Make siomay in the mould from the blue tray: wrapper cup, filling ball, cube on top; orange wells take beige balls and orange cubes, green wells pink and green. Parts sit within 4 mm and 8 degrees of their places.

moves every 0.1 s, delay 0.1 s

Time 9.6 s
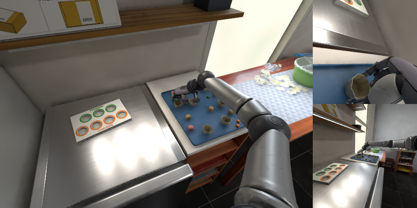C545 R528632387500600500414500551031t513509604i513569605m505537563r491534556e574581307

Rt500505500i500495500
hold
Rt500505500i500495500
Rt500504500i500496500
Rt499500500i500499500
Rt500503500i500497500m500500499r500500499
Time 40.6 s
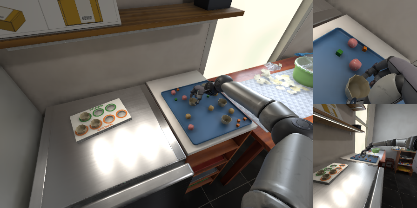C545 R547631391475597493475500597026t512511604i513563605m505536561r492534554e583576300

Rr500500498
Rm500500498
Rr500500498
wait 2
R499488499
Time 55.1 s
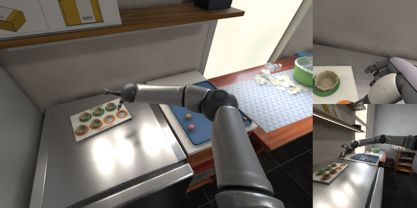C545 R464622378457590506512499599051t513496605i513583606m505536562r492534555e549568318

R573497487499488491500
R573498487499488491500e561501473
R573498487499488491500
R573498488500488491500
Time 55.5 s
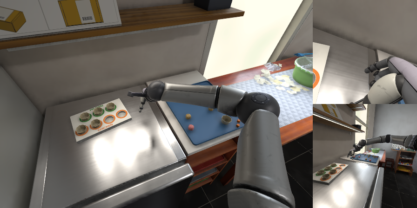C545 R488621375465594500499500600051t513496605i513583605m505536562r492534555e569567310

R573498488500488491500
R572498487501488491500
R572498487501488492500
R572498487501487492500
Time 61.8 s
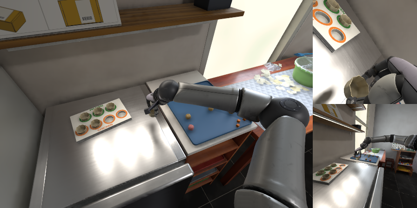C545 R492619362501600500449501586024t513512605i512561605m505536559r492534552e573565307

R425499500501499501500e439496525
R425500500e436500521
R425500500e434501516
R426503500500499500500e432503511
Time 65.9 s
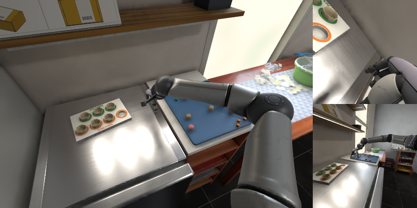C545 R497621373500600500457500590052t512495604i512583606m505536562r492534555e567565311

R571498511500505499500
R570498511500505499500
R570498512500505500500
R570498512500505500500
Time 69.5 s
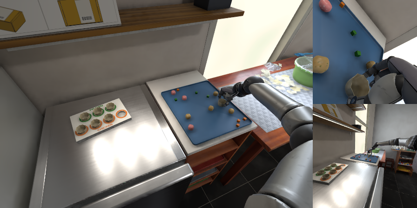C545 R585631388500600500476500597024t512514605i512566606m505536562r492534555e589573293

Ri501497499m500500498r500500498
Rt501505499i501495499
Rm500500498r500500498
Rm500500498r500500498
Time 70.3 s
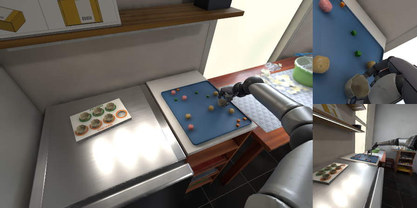C545 R585631388500600500476500597023t513514604i513564605m505536559r492534552e589573293

R479465497e506497494
R461465494500499500500e505498493
R444474491
R433483490
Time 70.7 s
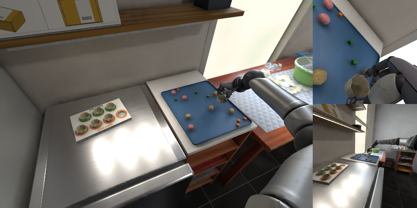C545 R577622388500600500475500597023t513514604i513564605m505536559r492534552e590572291

R428492489
R425497488500499500500
R424499488
R424499488
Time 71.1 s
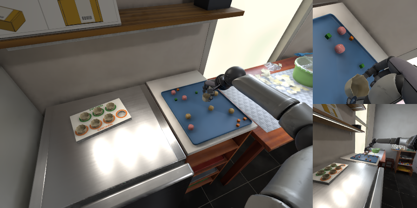C545 R555619384500600500475500597023t513514604i513564605m505536559r492534552e589570293

R424500488
R424499489500499501500e477494524
R424500489
R424500488
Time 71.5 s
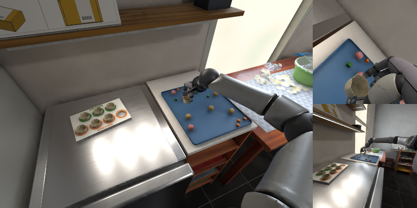C545 R531619381500600500474500597023t513514604i513564605m505536559r492534552e582568301

R424500488500499500500
R424499488500499500500
R424500488
R424500488e453494525
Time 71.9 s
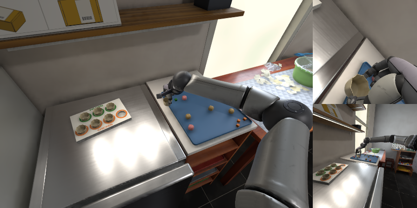C545 R507619378500600500473500596023t513514604i513564605m505536559r492534552e570564309

R425500488500499500500e449495523
R424500488e445498521
R424500488e441498518
R425502488501499501500e441500514
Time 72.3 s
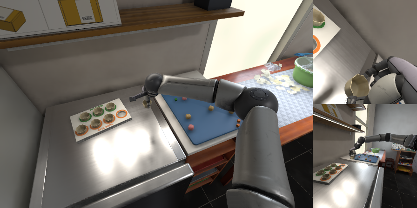C545 R483619374500600500472501596023t513514604i513564605m505536559r492534552e553563317

R430511489e442504510
R439521490e446511507
R457529492500499500500e460515504
R475530495
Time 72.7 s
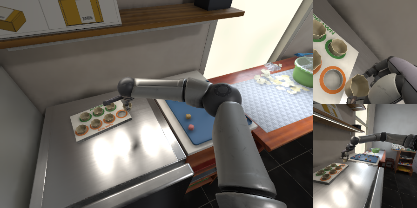C545 R462624371500600500472500596023t513514604i513564605m505536559r492534552e536565319

R489522497
hold
hold
hold
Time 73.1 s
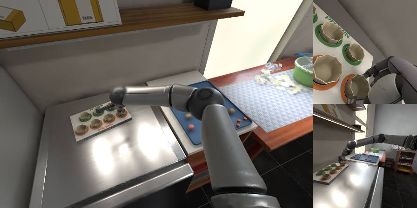C545 R457630371500600500471500596023t513514604i513564605m505536559r492534552e532568320

hold
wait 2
R501499499
hold
hold
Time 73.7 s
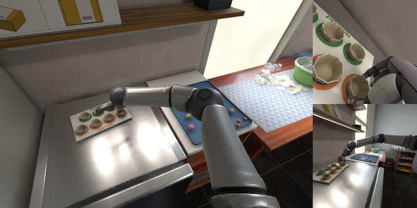C545 R457631371500600500471500596023t513514604i513563605m505536559r492534552e533568320

hold
hold
R500500499t500502500i500498500
Rt500499500i500499500
Rt500498500i500501500
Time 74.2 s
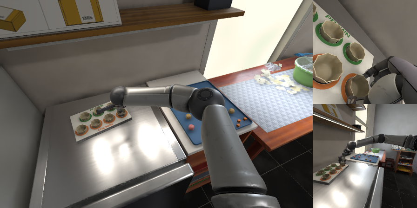C545 R458631371500600500471500596024t513513604i513564605m505536559r492534552e533568320

R500498499t500497500i500503500
R501489498t500496500i500504500
R506479498t500493500i500509500m500500501r500500501
R521474497500501500500m500500502r500500502
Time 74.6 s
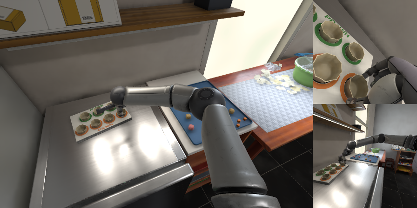C545 R458628371500600500471500596031t513509604i513569606m505536559r492534552e534567319

R539474496m500500503r500500503e541488496
R554482496500502500500
R563489496500502500500
R566494495500502500500
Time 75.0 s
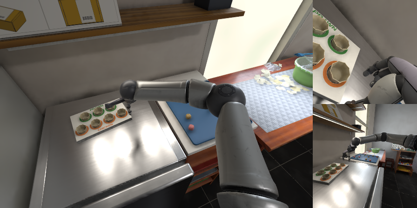C545 R470622370500600500472500596037t513505604i513574605m505536562r492534555e543564319

R567497494500502500500
R568497494500502500500e559505477
R568498495500502499500e556509474
R568498495500502499500
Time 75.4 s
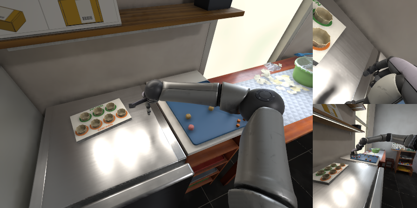C545 R495622369500600500475500597037t513505604i513574605m505536562r492534555e567564311

R568499495500502499500
R568499495500502500500
R568499495500503500500
R567500495
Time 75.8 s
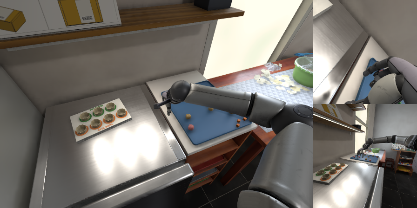C545 R514621368500600500477500597037t513505604i513574605m505536562r492534555e579567303

R564501495
R554504495
R542506496499501500500
R526506498
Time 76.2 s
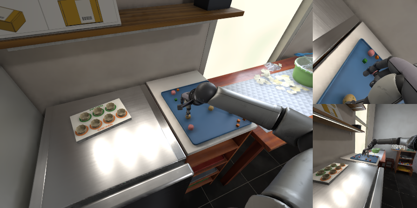C545 R534622366500600500478500598037t513505604i513574605m505536562r492534555e591571291

R513503499
hold
hold
hold
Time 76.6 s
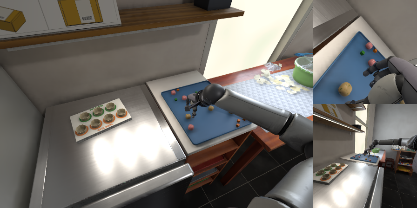C545 R539623366500600500479500598037t513505604i513574605m505536562r492534555e594573287

hold
R498512500t500509500i500492500
R496523499t500513500i500489500
R497527499500499499500t500512500i500489500
R498523499t500510500i500488500
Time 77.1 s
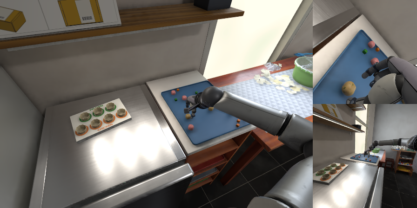C545 R538628366500600500479500598024t513514605i513566606m505536562r492534555e593573288

R499514499t500509500i500494500
R499507499t500502500i500494500
Rt500503500
Rt500502499i501495499
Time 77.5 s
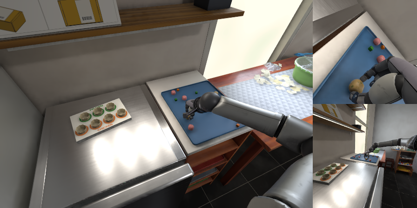C545 R538632366500600500478500598013t513521605i513557606m505536562r492534555e593573288

Rt500503499m500500498r500500499
Rt500504499i500495499r500500498
Rm500500498
Rm500500498r500500498
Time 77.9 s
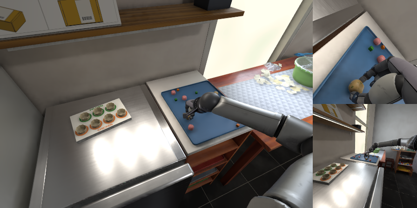C545 R538632366500600500478500598011t513522604i513555605m506536560r492534553e593573288

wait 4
R498500500
hold
hold
R499499500
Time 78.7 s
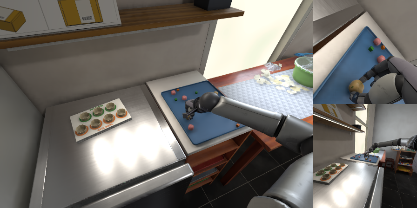C545 R538632366500600500478500598011t513522604i512555605m506536559r492534552e593573289

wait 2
R499488500
R496476499
R482466496501499500500
R466463493500497500500
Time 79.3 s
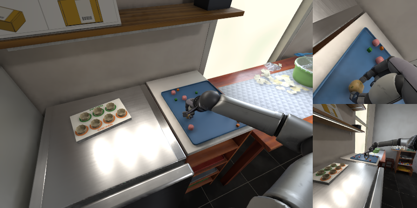C545 R537630366500600500478500598011t513522604i512555605m506536559r492534552e593573288

R449471491500496500500
R438481489500495500500
R431490488500495500500e470487533
R429495487500494500500
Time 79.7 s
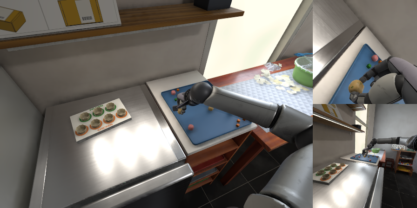C545 R522620364500600500474500597011t513522604i512555605m506536559r492534552e586568297

R428497487500494500500
R428497487500494501500
R427497487500494501500
R428498487500494500500
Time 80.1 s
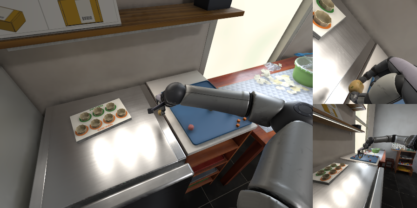C545 R499618360500600500468500595011t513522604i512555605m506536559r492534552e573563307

R428498486500494500500e445492527
R428498486500494500500e444494523
R427498486500494501500e441497520
R428498486500494501500e439498516
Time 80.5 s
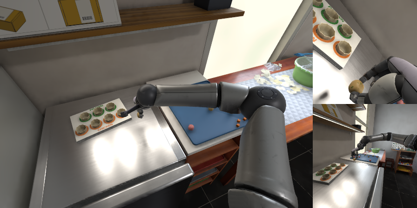C545 R479618357501600500462500593011t513522604i512555605m506536559r492534552e560561314

R428497486500495501500e437499512
R428498486501495500500e437499507
R428497486501494500500e436501503
R428498486501494500500e436502498
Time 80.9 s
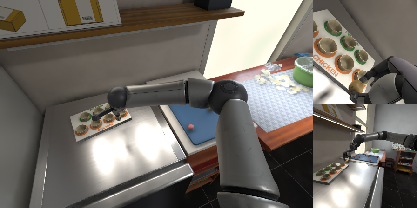C545 R453618352500600500456500590011t513522604i512555605m506536559r492534552e535560319

R428498486500494501500e435505494
R429501486500494501500e435510490
R434510487500495501500
R442520488500496500500
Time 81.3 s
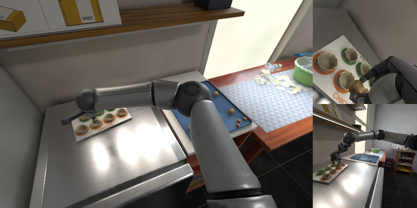C545 R431618348500600500450501587011t513522604i512555605m506536559r492534552e514563316

R460528492501497500500
R478529495
R492521498
hold
